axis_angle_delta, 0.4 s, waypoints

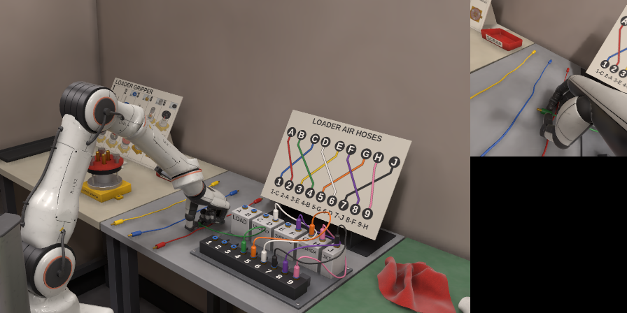R 656 -179 -2, 10 20 -98, 89 -45 0, 0, tips 25 52 153, 27 79 155, 9 62 98, -14 57 88, -30 57 79. Base. Camera -938 -658 890, 91 21 -36, 23 -97 2

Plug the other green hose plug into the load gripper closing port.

position: -0.1 -0.4 2.8; rotation: -0.50 -0.82 -0.26 2.1; thumb: 0.4 2.3 -1.3; index: 0.3 -2.2 -1.2; middle: 0.0 0.0 -0.7; ring: 0.0 0.2 -0.6; little: 0.0 0.2 -0.5
base: 0.0 0.0 0.0
